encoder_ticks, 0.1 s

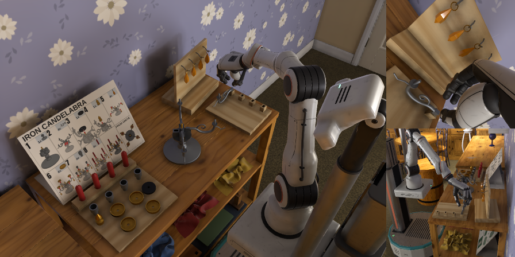R joints 40 16 103 32 27 -88, 606 -395 112, 8 -35 -94, 100 6 6, 20, tips 21 45 177, 33 87 177, 9 87 178, -14 57 94, -30 55 85. Torso joints 381. Base. Camera -103 727 1154, 44 -53 -72, -76 -65 1
2507,2234,3215,2416,2350,1046,20,21,45,177,33,87,177,9,87,178,-14,57,94,-30,55,85,381,0,0,2048

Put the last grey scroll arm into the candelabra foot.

2507,2239,3224,2447,2338,1021,20,22,45,176,33,87,177,9,87,178,-14,57,93,-30,55,85,381,0,0,2048
